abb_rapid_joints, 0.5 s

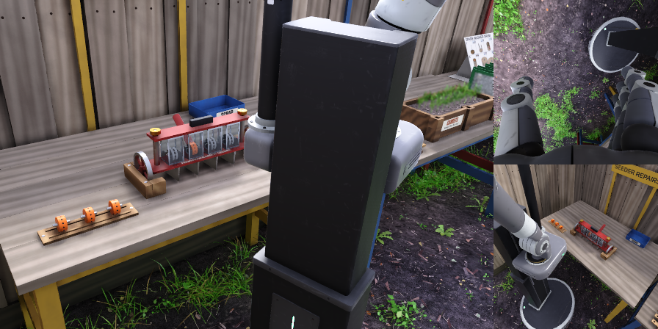R joints 92 15 -9 113 -13 60 151, -24 -464 337, 0 0 -100, 0 100 0, 152, tips 0 -92 176, 30 90 178, 0 90 178, -30 90 178. Torso joints 898. Base. Camera -786 -287 719, 73 50 -47, 58 -81 4
MoveAbsJ [92.3,15.3,-9.0,113.3,-13.2,60.4,150.8], vmax, fine, tool0;
g_MoveTo 152.3;
Set_thumb [0.0,-92.3,176.1];
Set_index [30.3,90.1,178.2];
Set_middle [0.0,90.1,178.2];
Set_ring [-30.3,90.1,178.2];
Set_torso [897.9];
Set_base [0.0,0.0,0.0];

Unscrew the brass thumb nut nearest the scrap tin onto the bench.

MoveAbsJ [92.5,15.3,-9.1,113.3,-13.1,60.4,150.6], vmax, fine, tool0;
Set_base [119.8,0.0,0.0];
